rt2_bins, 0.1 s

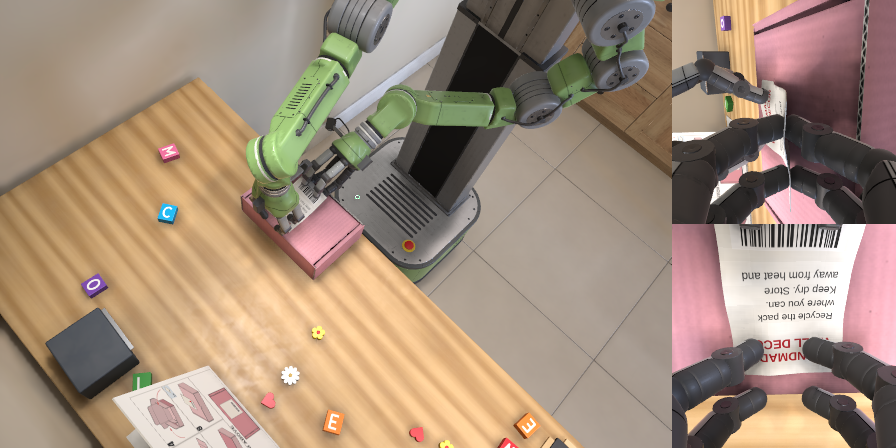R 649 -22 87, -9 0 -100, -2 100 0, 24, tips 18 -20 147, 18 20 147, -18 20 146, -18 -20 147. L 552 -18 103, 86 -8 -50, -50 5 -86, 0, tips 18 5 145, 18 -5 145, -18 -1 144, -18 10 144. Base. Camera 1036 357 1140, -39 -24 -89, -71 70 13

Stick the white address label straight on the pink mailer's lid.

0 128 128 128 128 122 128 205 128 128 128 128 128 128 128 128 128 128 128 128 128 128 128 128 128 128 255 128 128 128 128 128 128 128 128 128 128 128 128 128 128 128
